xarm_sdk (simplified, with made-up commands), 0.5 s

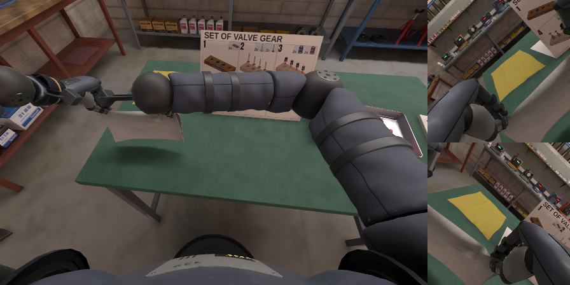R 500 130 165, 17 1 -98, 98 7 17, 0, tips 15 34 124, 20 49 125, 4 49 125, -12 47 122, -28 49 110. L 516 332 166, 18 -4 -98, -96 23 -18, 0, tips 16 -34 124, 22 -48 125, 5 -46 125, -12 -47 121, -28 -49 109. Base. Head 0 55. Camera 122 1 539, 57 0 -82, 0 -100 0
right.set_servo_cartesian([500.1, 130.0, 165.3, 169.9, -0.1, 94.1])
right.set_gripper_position(0)
right.move_thumb(15.1, 34.3, 123.5)
right.move_index(20.0, 48.6, 125.0)
right.move_middle(4.2, 49.4, 125.1)
right.move_ring(-12.3, 47.0, 121.9)
right.move_little(-27.6, 49.1, 109.6)
left.set_servo_cartesian([515.9, 331.5, 165.5, -169.4, 0.0, -103.5])
left.set_gripper_position(0)
left.move_thumb(15.7, -34.4, 123.6)
left.move_index(21.9, -47.8, 124.8)
left.move_middle(4.8, -45.8, 125.2)
left.move_ring(-12.5, -47.0, 121.2)
left.move_little(-28.0, -48.6, 109.4)
base.move(0.0, 0.0, 0.0)
head.move(0.1, 55.0)

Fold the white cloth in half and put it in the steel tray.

right.set_servo_cartesian([500.6, 129.8, 169.6, 169.6, 0.1, 94.1])
right.move_thumb(16.5, 48.9, 118.8)
right.move_index(20.3, 38.4, 120.6)
right.move_middle(4.5, 45.5, 123.1)
right.move_ring(-12.3, 47.4, 121.8)
right.move_little(-27.5, 49.1, 109.6)
left.set_servo_cartesian([516.1, 330.8, 169.3, -169.3, 0.2, -103.5])
left.move_thumb(16.7, -49.1, 118.6)
left.move_index(19.9, -37.7, 120.4)
left.move_middle(4.5, -42.7, 122.6)
left.move_ring(-12.5, -46.8, 121.1)
left.move_little(-27.9, -48.6, 109.4)
head.move(0.2, 55.0)
